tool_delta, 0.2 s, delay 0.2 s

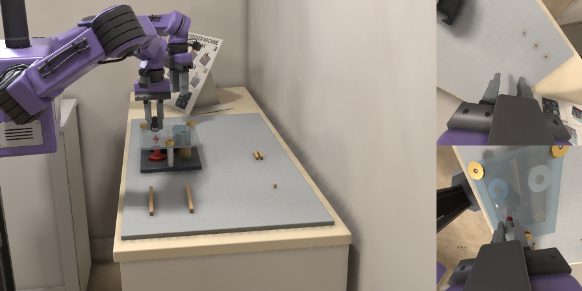R -182 449 1523, 1 100 -5, 100 -1 7, 20. L -134 431 1857, 0 100 0, -61 0 79, 39. Base. Camera 574, -1 32 95, 100 2 0

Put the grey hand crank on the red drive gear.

R499501509500500500491 L500500500
